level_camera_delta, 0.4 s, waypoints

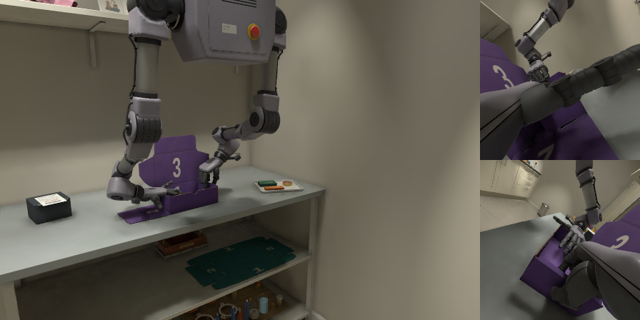R -138 411 1337, -11 99 -8, -77 -13 -62, 4, tips 15 32 124, 21 55 123, 5 46 64, -11 41 61, -27 38 55. L -280 464 1207, 43 87 23, -67 48 -57, 96, tips 122 -1 32, 28 -127 113, 5 -132 118, -18 -127 112, -48 -137 53. Base. Camera 461, 0 21 98, 100 0 0

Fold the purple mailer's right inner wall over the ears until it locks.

R502505499500500498496t502520493i499486494m500497506r500500501l500500500 L503506496499500499500t500501500i500500500m500499500r500500500l500500501 B500500500
